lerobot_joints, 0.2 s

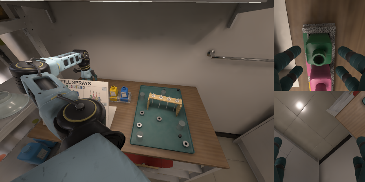R joints 124 31 -109 72 -63 98 128, 536 -188 354, 0 0 -100, 0 100 0, 112, tips 19 -66 131, 19 66 131, -19 66 131, -19 -66 131. L joints 79 114 -95 69 -80 78 0, 168 734 122, -1 -1 -100, 69 73 -1, 56, tips 18 36 131, 19 -36 131, -19 -36 131, -19 36 131. Torso joints 721. Base. Head 55 43. Camera 100 70 607, 42 60 -68, 82 -58 0
{"right_j1.pos": 123.6, "right_j2.pos": 30.8, "right_j3.pos": -109.5, "right_j4.pos": 71.5, "right_j5.pos": -62.7, "right_j6.pos": 98.1, "right_j7.pos": 127.7, "right_grip.pos": 100, "right_thumb_x.pos": 18.6, "right_thumb_y.pos": -65.9, "right_thumb_z.pos": 131.1, "right_index_x.pos": 18.6, "right_index_y.pos": 65.7, "right_index_z.pos": 131.2, "right_middle_x.pos": -18.6, "right_middle_y.pos": 65.7, "right_middle_z.pos": 131.2, "right_ring_x.pos": -18.6, "right_ring_y.pos": -65.7, "right_ring_z.pos": 131.2, "left_j1.pos": 79.0, "left_j2.pos": 114.5, "left_j3.pos": -95.0, "left_j4.pos": 69.0, "left_j5.pos": -80.2, "left_j6.pos": 78.0, "left_j7.pos": -0.1, "left_grip.pos": 50, "left_thumb_x.pos": 18.3, "left_thumb_y.pos": 36.1, "left_thumb_z.pos": 130.7, "left_index_x.pos": 18.6, "left_index_y.pos": -36.0, "left_index_z.pos": 131.2, "left_middle_x.pos": -18.6, "left_middle_y.pos": -35.9, "left_middle_z.pos": 131.0, "left_ring_x.pos": -18.6, "left_ring_y.pos": 35.8, "left_ring_z.pos": 131.3, "t1.pos": 721.4, "forward.pos": 0.0, "left.pos": 0.0, "turn_left.pos": 0.0, "pan.pos": 54.8, "tilt.pos": 43.0}

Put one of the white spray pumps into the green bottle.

{"right_j1.pos": 123.6, "right_j2.pos": 30.8, "right_j3.pos": -109.5, "right_j4.pos": 71.4, "right_j5.pos": -62.7, "right_j6.pos": 98.1, "right_j7.pos": 127.7, "right_grip.pos": 100, "right_thumb_x.pos": 18.6, "right_thumb_y.pos": -65.8, "right_thumb_z.pos": 131.2, "right_index_x.pos": 18.6, "right_index_y.pos": 65.7, "right_index_z.pos": 131.2, "right_middle_x.pos": -18.6, "right_middle_y.pos": 65.7, "right_middle_z.pos": 131.2, "right_ring_x.pos": -18.6, "right_ring_y.pos": -65.7, "right_ring_z.pos": 131.2, "left_j1.pos": 76.9, "left_j2.pos": 116.6, "left_j3.pos": -84.1, "left_j4.pos": 74.4, "left_j5.pos": -82.8, "left_j6.pos": 86.4, "left_j7.pos": 6.9, "left_grip.pos": 50, "left_thumb_x.pos": 18.2, "left_thumb_y.pos": 36.0, "left_thumb_z.pos": 130.7, "left_index_x.pos": 18.6, "left_index_y.pos": -36.1, "left_index_z.pos": 131.2, "left_middle_x.pos": -18.6, "left_middle_y.pos": -36.2, "left_middle_z.pos": 131.0, "left_ring_x.pos": -18.6, "left_ring_y.pos": 36.9, "left_ring_z.pos": 131.3, "t1.pos": 721.4, "forward.pos": 0.0, "left.pos": 0.1, "turn_left.pos": 0.0, "pan.pos": 54.9, "tilt.pos": 43.0}
